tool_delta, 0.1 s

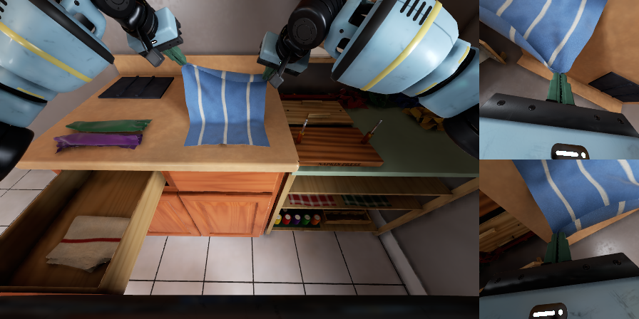R 82 189 499, -22 70 68, -96 -30 0, 2. L -168 152 515, 25 70 66, -95 29 5, 1. Base. Head 0 49. Camera 1258, 0 75 66, 100 0 0

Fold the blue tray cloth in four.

R501495522500502500499 L501505523500502500499 B500500500 E501500
